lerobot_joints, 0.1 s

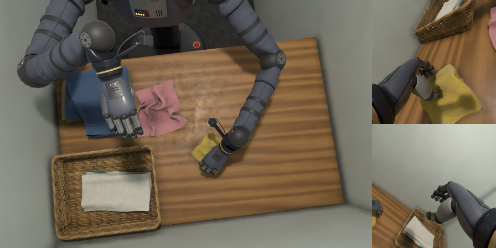R joints 99 16 -50 105 46 -99 53, 537 7 482, 47 14 -87, 83 25 50, 40, tips 15 19 124, 21 74 126, 4 74 126, -12 75 122, -27 76 109. L joints 53 45 -52 83 74 -56 -16, 633 229 43, 6 -5 -100, -75 66 -8, 50, tips 15 -14 124, 21 -79 126, 4 -80 126, -13 -80 122, -28 -82 109. Torso joints 640. Base. Camera 604 134 1169, -10 0 -100, -2 100 0
{"right_j1.pos": 99.3, "right_j2.pos": 16.3, "right_j3.pos": -50.0, "right_j4.pos": 104.6, "right_j5.pos": 46.5, "right_j6.pos": -98.6, "right_j7.pos": 52.8, "right_grip.pos": 41, "right_thumb_x.pos": 14.9, "right_thumb_y.pos": 19.4, "right_thumb_z.pos": 124.4, "right_index_x.pos": 21.1, "right_index_y.pos": 74.2, "right_index_z.pos": 125.6, "right_middle_x.pos": 4.3, "right_middle_y.pos": 74.2, "right_middle_z.pos": 125.6, "right_ring_x.pos": -12.5, "right_ring_y.pos": 74.9, "right_ring_z.pos": 121.6, "right_little_x.pos": -27.5, "right_little_y.pos": 76.4, "right_little_z.pos": 109.5, "left_j1.pos": 53.4, "left_j2.pos": 45.3, "left_j3.pos": -52.1, "left_j4.pos": 83.4, "left_j5.pos": 74.2, "left_j6.pos": -56.1, "left_j7.pos": -15.5, "left_grip.pos": 52, "left_thumb_x.pos": 14.6, "left_thumb_y.pos": -14.2, "left_thumb_z.pos": 124.3, "left_index_x.pos": 20.8, "left_index_y.pos": -79.4, "left_index_z.pos": 125.6, "left_middle_x.pos": 4.0, "left_middle_y.pos": -79.5, "left_middle_z.pos": 125.6, "left_ring_x.pos": -12.7, "left_ring_y.pos": -80.3, "left_ring_z.pos": 121.8, "left_little_x.pos": -27.7, "left_little_y.pos": -81.9, "left_little_z.pos": 109.4, "t1.pos": 640.0, "forward.pos": 0.0, "left.pos": 0.0, "turn_left.pos": 0.0}

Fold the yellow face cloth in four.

{"right_j1.pos": 99.3, "right_j2.pos": 16.3, "right_j3.pos": -50.0, "right_j4.pos": 104.6, "right_j5.pos": 46.5, "right_j6.pos": -98.6, "right_j7.pos": 52.8, "right_grip.pos": 41, "right_thumb_x.pos": 15.1, "right_thumb_y.pos": 18.7, "right_thumb_z.pos": 124.6, "right_index_x.pos": 21.1, "right_index_y.pos": 74.4, "right_index_z.pos": 125.7, "right_middle_x.pos": 4.3, "right_middle_y.pos": 74.7, "right_middle_z.pos": 125.8, "right_ring_x.pos": -12.4, "right_ring_y.pos": 74.9, "right_ring_z.pos": 121.5, "right_little_x.pos": -26.8, "right_little_y.pos": 76.2, "right_little_z.pos": 109.4, "left_j1.pos": 53.4, "left_j2.pos": 45.3, "left_j3.pos": -52.1, "left_j4.pos": 83.4, "left_j5.pos": 74.3, "left_j6.pos": -56.1, "left_j7.pos": -15.5, "left_grip.pos": 62, "left_thumb_x.pos": 14.5, "left_thumb_y.pos": -9.6, "left_thumb_z.pos": 124.3, "left_index_x.pos": 20.8, "left_index_y.pos": -84.2, "left_index_z.pos": 125.6, "left_middle_x.pos": 4.0, "left_middle_y.pos": -84.3, "left_middle_z.pos": 125.6, "left_ring_x.pos": -12.7, "left_ring_y.pos": -85.1, "left_ring_z.pos": 121.8, "left_little_x.pos": -27.8, "left_little_y.pos": -87.0, "left_little_z.pos": 109.4, "t1.pos": 640.0, "forward.pos": 0.0, "left.pos": 0.0, "turn_left.pos": 0.0}
